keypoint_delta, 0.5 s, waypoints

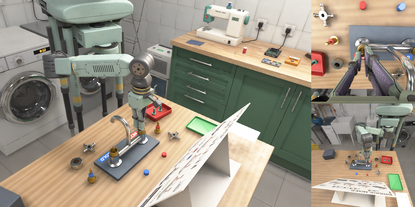R -25 583 712, 0 100 -1, -58 -1 -82, 7. Base. Camera 681, 3 56 83, 100 -6 0

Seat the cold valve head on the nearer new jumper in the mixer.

R500500500507501510493501490 B500500500
